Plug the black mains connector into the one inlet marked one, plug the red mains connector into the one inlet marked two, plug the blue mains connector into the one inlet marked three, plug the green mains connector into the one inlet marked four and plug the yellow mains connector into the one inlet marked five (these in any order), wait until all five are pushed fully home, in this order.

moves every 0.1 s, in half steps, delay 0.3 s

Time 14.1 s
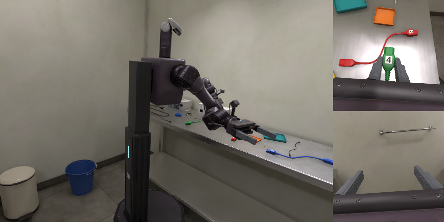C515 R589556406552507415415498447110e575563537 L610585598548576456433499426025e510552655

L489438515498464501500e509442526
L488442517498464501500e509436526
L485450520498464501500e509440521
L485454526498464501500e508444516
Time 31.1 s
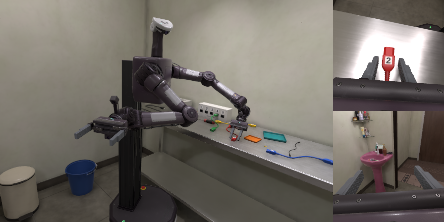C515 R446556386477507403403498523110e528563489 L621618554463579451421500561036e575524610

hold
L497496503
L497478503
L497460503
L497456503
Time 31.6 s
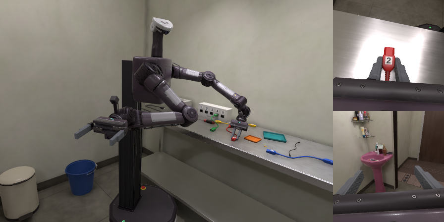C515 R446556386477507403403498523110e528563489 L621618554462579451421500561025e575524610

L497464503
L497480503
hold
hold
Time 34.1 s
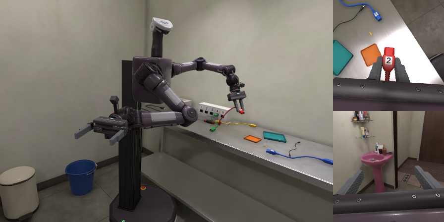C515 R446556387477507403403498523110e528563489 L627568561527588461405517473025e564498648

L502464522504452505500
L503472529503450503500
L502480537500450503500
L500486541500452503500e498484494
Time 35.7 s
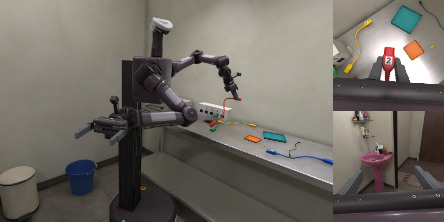C515 R446556387477507403403498523110e528563489 L629556595556582511515504401025e557485651

L498498507499494498500
hold
hold
hold
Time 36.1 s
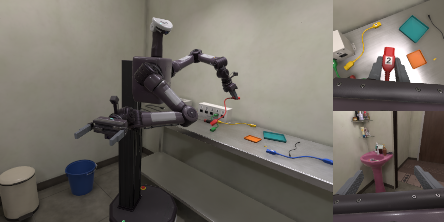C515 R446556387477507403403498523110e528563489 L629556598559579516526500403025e557484651

hold
B499499507
B497497519
B494494534
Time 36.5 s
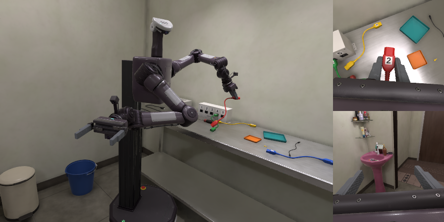C515 R446556387477507403403498523110e528563489 L629556598559579516526500403025e557484651

L494498502499500498500 B492491548
L494496502 B491489559
B490488566
B489487570
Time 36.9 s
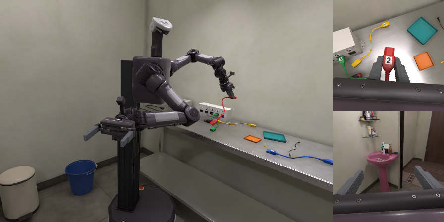C515 R460556383487507401401498513110e532563493 L622556612557579522535500406025e545484657

B489486571
B490487569
B491488564
B492490555
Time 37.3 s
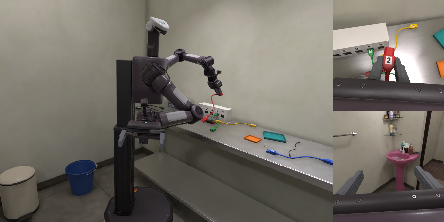C515 R491556381507507401400498492110e539563503 L602556638552579533554500416025e517484666

B493492544
B495495530
B498497515
hold
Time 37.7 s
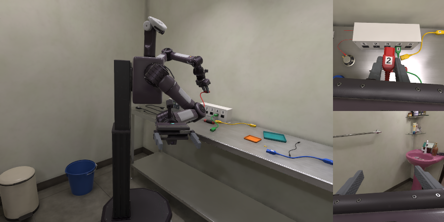C515 R517556383524507403403498475110e543563512 L583555656545579541568500426025e494484669

hold
hold
hold
hold
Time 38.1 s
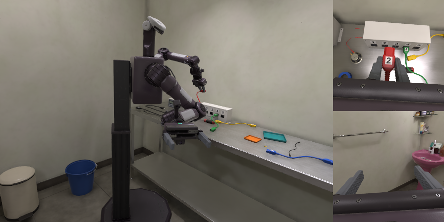C515 R522556384527507404404498473110e544563514 L580556658544579543570500428025e490484669

hold
hold
hold
hold
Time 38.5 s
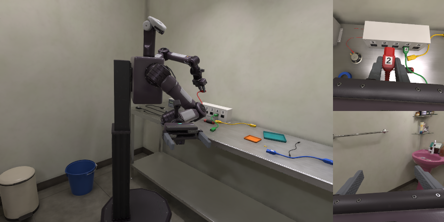C515 R521556384527507404404498473110e544563514 L579555658544579543570500428025e490484669

hold
hold
hold
hold
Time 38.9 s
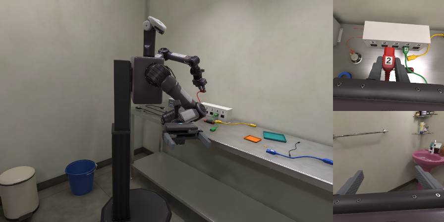C515 R521556384527507404404498473110e544563514 L580556658544579543570500428025e490484669

L500512503
L502532509
L504556515
L508572516499498498500
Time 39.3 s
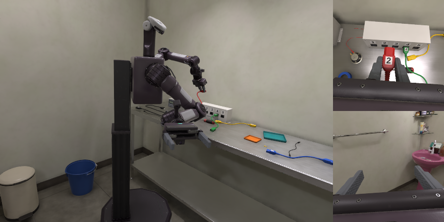C515 R521556384527507404404498473110e544563514 L580556659544579543570500428025e491484669

L511584519
L511590522e521548506
L511592522500498500500e522552505
L509592521499498498500e519556505
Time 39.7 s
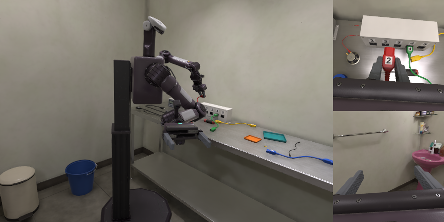C515 R521556384527507404404498473110e544563514 L582572662543579543570500429025e494491671

L509590521499498498500e517562504
L509586521e517552499
L510568518
L509550514
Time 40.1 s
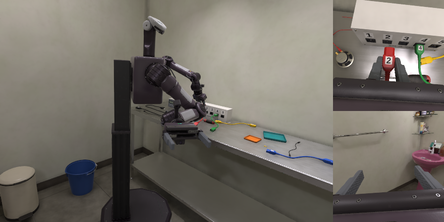C515 R521556384527507404404498473110e544563514 L585593667543579543572500430025e498503672

L506532511
L508518509
L510510512
L510506512
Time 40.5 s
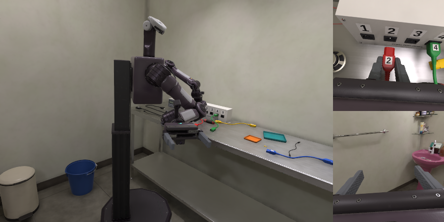C515 R521556384527507404404498473110e544563514 L587605671543579543572499430025e501509671

L506500508500498500500
hold
hold
hold
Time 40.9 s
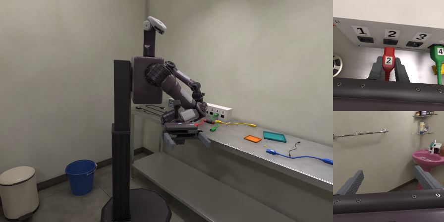C515 R521556384527507404404498473110e544563514 L589607673542579543572499431025e502510670

L497498500
hold
L501498502
L504498505
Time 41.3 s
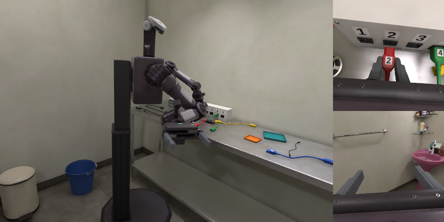C515 R521556384527507404404498473110e544563514 L589607673542579544572499431025e502510670

L505498506
L505498506
L506496508
L506496508
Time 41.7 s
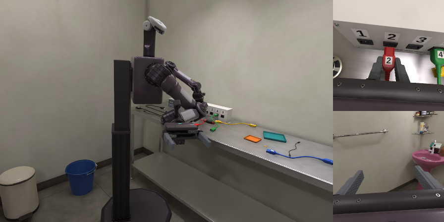C515 R521556384527507404404498473110e544563514 L590607674542579544572499431025e502510670

L505498506
L505498506
L504498505
hold
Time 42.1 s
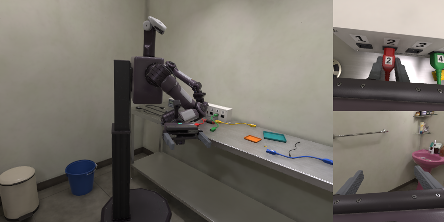C515 R521556384527507404404498473110e544563514 L592607676542579544572499431025e503510669

hold
L508498509
L511498514
L515498518
L517498520
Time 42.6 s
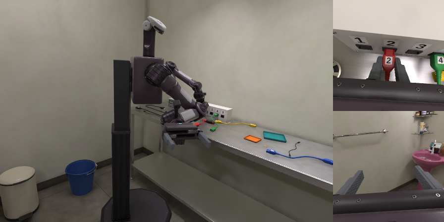C515 R521556384527507404404498473110e544563514 L592607676542580544572500431025e504511669

L518498522502500496500
L522498523
L522498523
hold
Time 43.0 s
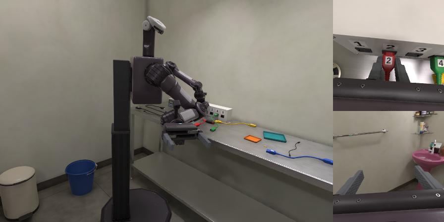C515 R521556383527507404404498473110e544563514 L594607677541580543572500431025e504511668

L511498514
L504498507
L498498501
R496498501 L495498497
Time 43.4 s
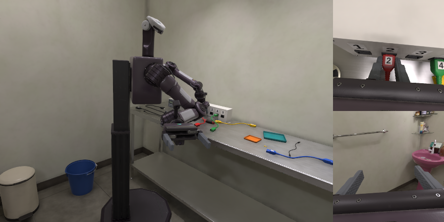C515 R521556384527507404404498473110e544563514 L594607678541580543572500431025e505511668

L493498495
hold
hold
hold
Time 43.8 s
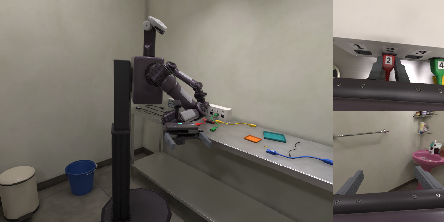C515 R522556384527507404404498473110e544563514 L594607678543579544572500431025e504511669

L493498495500500500515
L493498495500500500513
hold
hold
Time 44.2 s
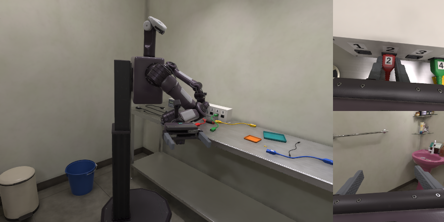C515 R521556384527507404404498473110e544563514 L594607678543579544572500431025e504511669

L497494500
L495480497
L488460492
L480444488500502500500
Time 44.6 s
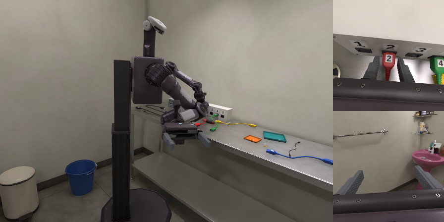C515 R521556384527507404404498473110e544563514 L594606677543579544572500431038e503511669

L470434486500506500505
L449424488500512500500
L428422495500518500514
L417438509502528499500
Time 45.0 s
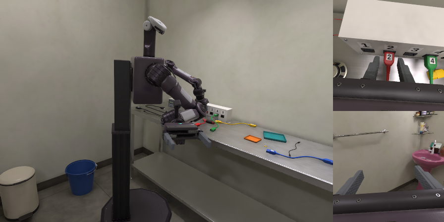C515 R521556384527507404404498473110e544563514 L590595675544579543571499429038e497506673

L413458523500540497523
L410478533499546498500
L410492539499548496508
L408498545499550496500
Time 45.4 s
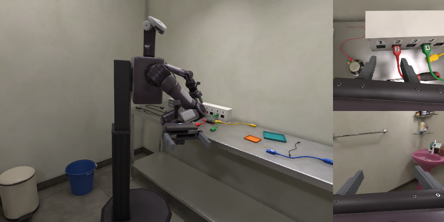C515 R521556384527507404404498473110e544563514 L573582677553578533554499416062e469506682

L403498549499554496503
L396498550502556496500
L393498550505554496500
L403498546503548497500e452520470
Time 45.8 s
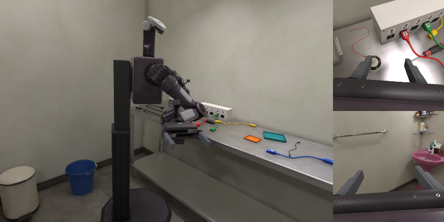C515 R521556384527507404404498473110e544563514 L553581687563577510519497402073e434521677

L417498541502542499500
L442498527502530499500
L465500514502518499503
L484498506500510500500
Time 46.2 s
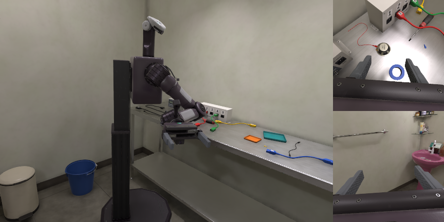C515 R521556384527507404404498473110e544563514 L532580697565575488482499402073e421527669

L493498501
hold
hold
hold
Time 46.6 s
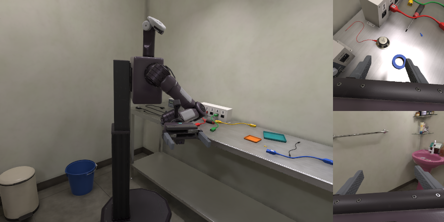C515 R521556384527507404404498473110e544563514 L527580699565574482473500404076e420525669

hold
hold
hold
L500498497
L502498496
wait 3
B502499498
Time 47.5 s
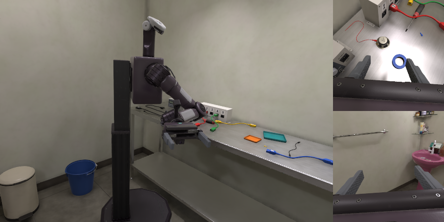C515 R521556384527507404404498473110e544563514 L527580699564574482473500404076e420525670

B508496490
B518490477
B528484463
L508498494501500502500 B537478451
L508498494 B544473442
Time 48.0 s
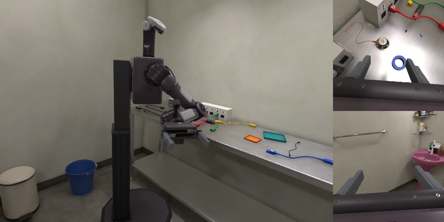C515 R519555383525507403403498475110e547563510 L532580697564574480471499404076e429525670

B548470435
B550469432
B550468431
B549469433
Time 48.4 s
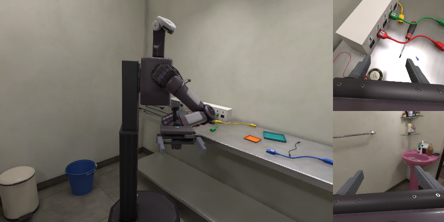C515 R512556369509507401400498490110e560563488 L574580677560574471457500410076e470525666

B545472439
B539476447
B532481457
B523487469
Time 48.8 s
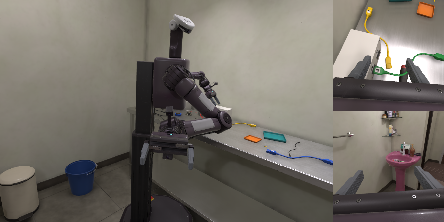C515 R499556352489507401401498511110e569563461 L623580641553575459439500421076e517525653

B513493483
hold
hold
hold
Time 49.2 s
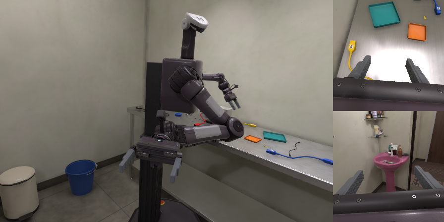C515 R489556344477507403403498523110e571563446 L647580616547575453430500429076e539526643

hold
hold
hold
hold
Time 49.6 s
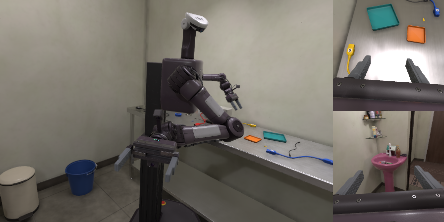C515 R488556345477507403403498523110e571563447 L646580617548574453430500429076e539525643

hold
hold
hold
L513502510502500499500
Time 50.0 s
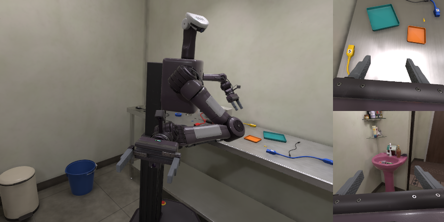C515 R489556344477507403403498523110e572563447 L647580617547575453430500429076e539525643

L531504521503498497500
L552508537503498497500
L569514552505498496500
L584524558506496495500
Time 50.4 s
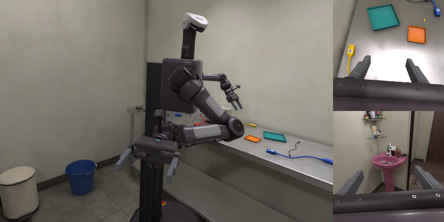C515 R488556344477507403403498523110e572563447 L649581618548574454430501429076e542524643

L590536555508494494500
L581554532503498497500
L566572505497502503500
L547576487495502504500
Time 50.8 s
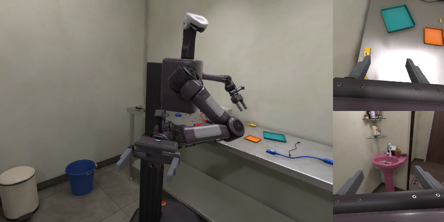C515 R489556345477507403403498523110e572563447 L666585630551575457432505427076e559518642

L528570477495500504500
L513550479497500503500
L506530485497500500500
L501512494
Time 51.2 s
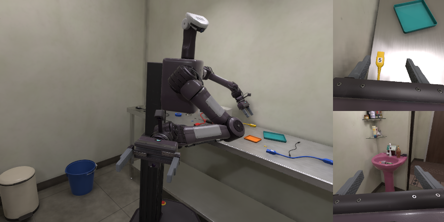C515 R489556344477507403403498523110e571563446 L679601631549575455431502428076e578516636

L497502497500500500500
hold
hold
L503512500
